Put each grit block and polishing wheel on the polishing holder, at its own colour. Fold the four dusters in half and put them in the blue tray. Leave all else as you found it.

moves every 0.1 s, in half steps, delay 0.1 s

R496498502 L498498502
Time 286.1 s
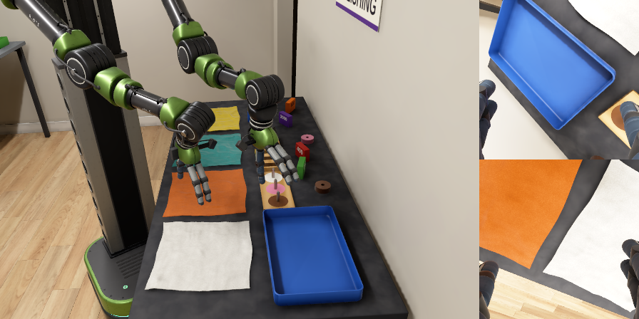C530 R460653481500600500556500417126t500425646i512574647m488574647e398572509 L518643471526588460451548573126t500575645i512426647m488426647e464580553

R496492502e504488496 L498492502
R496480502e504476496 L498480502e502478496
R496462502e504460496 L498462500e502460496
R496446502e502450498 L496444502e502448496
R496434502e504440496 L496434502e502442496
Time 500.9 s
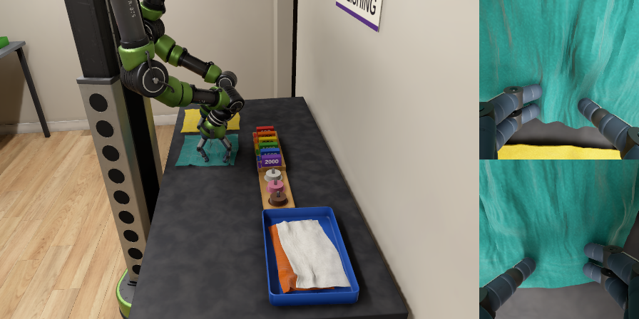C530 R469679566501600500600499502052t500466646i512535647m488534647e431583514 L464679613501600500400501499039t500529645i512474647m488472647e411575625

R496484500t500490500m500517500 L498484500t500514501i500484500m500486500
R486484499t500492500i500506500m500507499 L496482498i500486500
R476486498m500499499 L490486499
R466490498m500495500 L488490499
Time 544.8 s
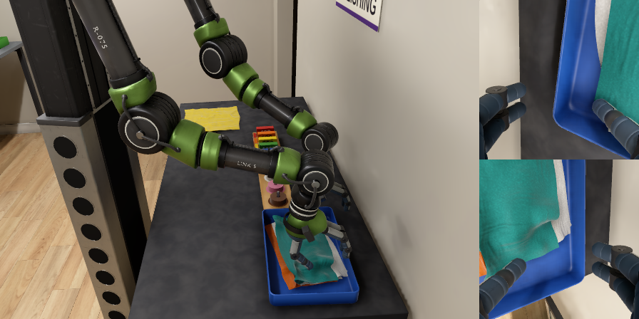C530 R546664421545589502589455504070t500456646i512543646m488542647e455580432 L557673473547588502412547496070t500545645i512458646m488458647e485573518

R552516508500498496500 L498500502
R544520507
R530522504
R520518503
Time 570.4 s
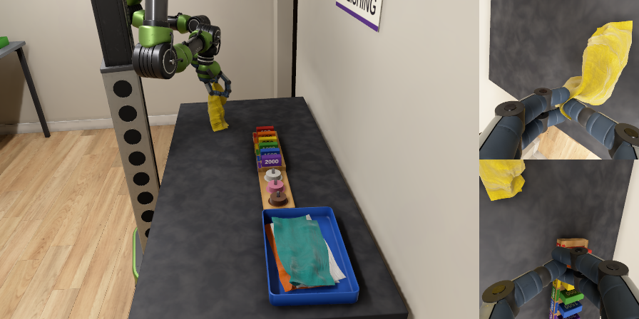C530 R480635612548587513584451524000t500496643i512503646m488505646e435576530 L468635656548587514416550477000t500513642i512502644m488501643e379570691

R505498490t500499501i500498499m500498499 L503498490500498500500
Rt500510495i500490495m500490495
Rt500503499i500495498m500495498
Rt500500501i500499500m500498500
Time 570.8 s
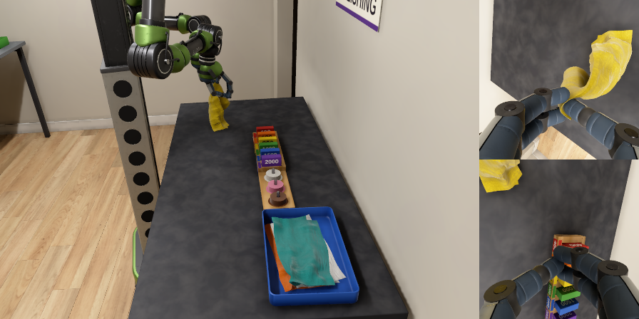C530 R481635611548587514583450525000t500497643i512502646m488503646e434576529 L468635655548587514417550476000t500513642i512502644m488501643e381570692

Rt500499501i500499500m500499500
Rt500499500
Rt500499500i500499499
Rm500499499
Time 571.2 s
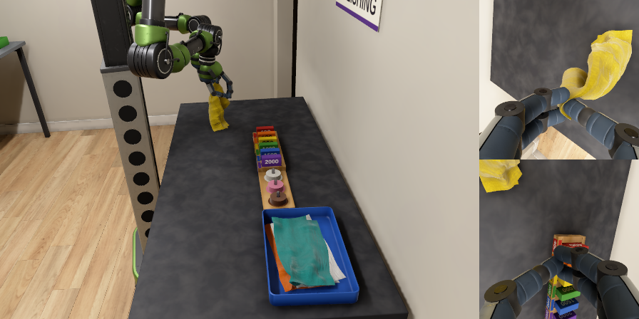C530 R481635611548587514583450525000t500496644i512503647m488503647e434576529 L468635655548587514417550476000t500513642i512502644m488501643e381570692

hold
Rt500501500m500498499
hold
hold
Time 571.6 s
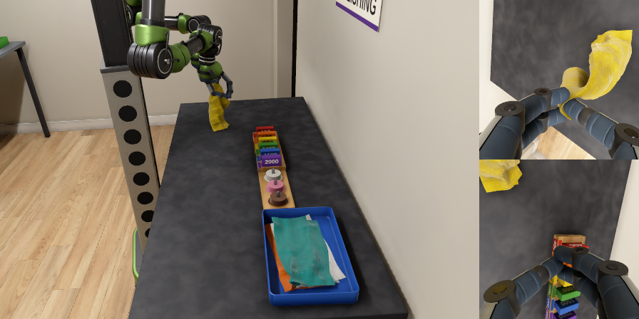C530 R481635611548587514583450525000t500496644i512503646m488504646e434576529 L468635655548587514417550476000t500513642i512502644m488501643e381570692

hold
Rm500498499
hold
Rt500499500
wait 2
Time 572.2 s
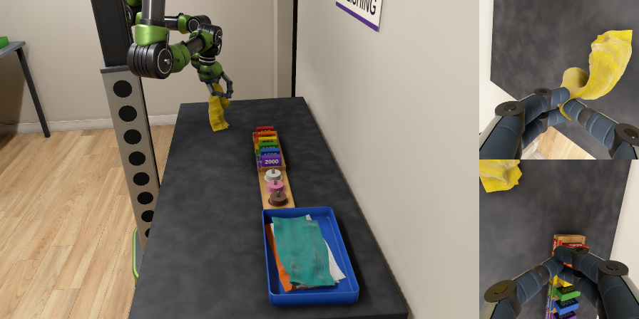C530 R481635611548587514583450525000t500496644i512503646m488504646e434576529 L468635655548587514417550476000t500513642i512502644m488501643e381570692

Rt500501500
Rt500501500
L499504508500500502500
L499508516
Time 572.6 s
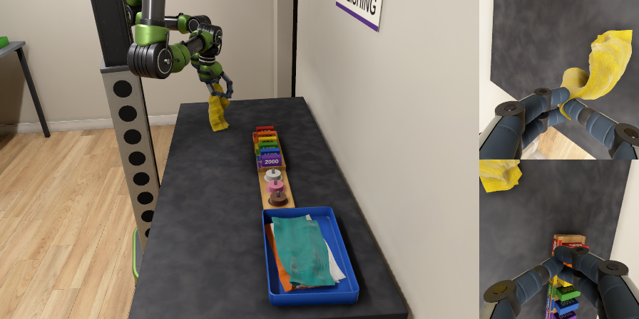C530 R481635611548587514583450525000t500496644i512503646m488503646e434576529 L468635655548587514416550476000t500513642i512502644m488501643e380570691

L498514528498502504500
L495518536498502506500
L495520542497502508500
Rt500500499 L497520544497502508500
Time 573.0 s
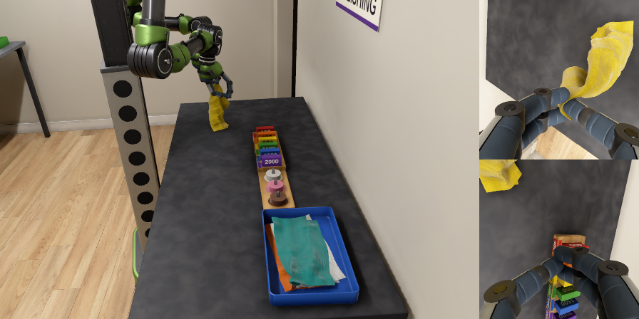C530 R481635611548587514583450525000t500496644i512503646m488503646e434576529 L467638660545588513415547476000t500513642i512502644m488501643e376570684

Rt500499500 L497520546497502508500
L497522546499504508500
L497524544499504508500
Rt500501500 L497526542497502508500
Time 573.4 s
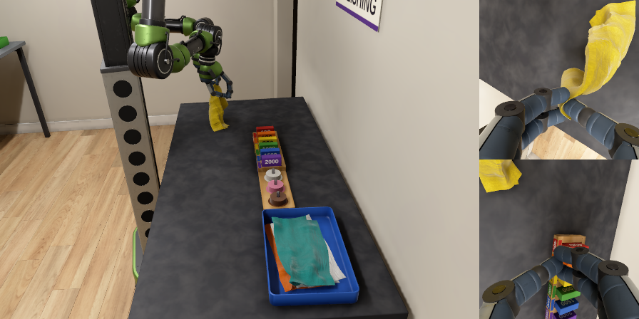C530 R481635611548587514583450525000t500495644i512503646m488503646e434576529 L467642668541591511412542478000t500513642i512502644m488501643e375570673

L495526542497502510500
L495528542497502510500
L495530540497502512500
L495530540499502512500
